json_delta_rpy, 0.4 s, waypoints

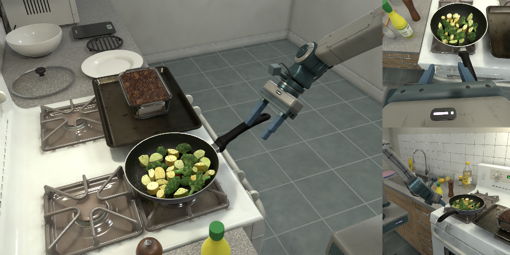R 438 285 1070, -9 68 -73, 99 15 1, 58. Camera -187 695 1645, 74 -26 -62, -35 -94 -2

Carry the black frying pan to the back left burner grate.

{"arm": {"position": {"x": 62.1, "y": 28.1, "z": -3.9}, "rotation": {"roll": -8.6, "pitch": -0.7, "yaw": 1.6}, "grip": 0.55}}
